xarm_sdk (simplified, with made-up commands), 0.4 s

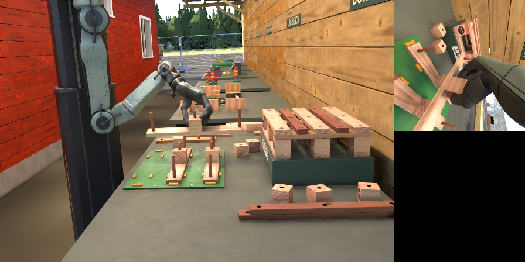R 363 266 176, 48 -40 -78, 64 76 0, 44, tips 21 25 149, 28 88 150, 5 88 150, -16 82 146. Base. Camera 1533 -559 459, -80 56 -22, 59 81 -5
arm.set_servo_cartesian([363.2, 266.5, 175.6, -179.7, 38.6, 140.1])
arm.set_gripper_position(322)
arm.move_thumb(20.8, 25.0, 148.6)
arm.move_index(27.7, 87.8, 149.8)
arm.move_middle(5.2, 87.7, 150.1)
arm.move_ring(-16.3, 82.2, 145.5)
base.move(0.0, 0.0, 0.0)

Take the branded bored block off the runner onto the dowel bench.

arm.set_servo_cartesian([394.5, 238.8, 186.8, -179.6, 25.6, 139.8])
arm.set_gripper_position(214)
arm.move_thumb(22.4, 59.6, 138.0)
arm.move_index(27.1, 66.0, 144.1)
arm.move_middle(5.4, 74.4, 146.1)
arm.move_ring(-15.5, 77.8, 144.5)
base.move(0.2, 0.0, 0.0)
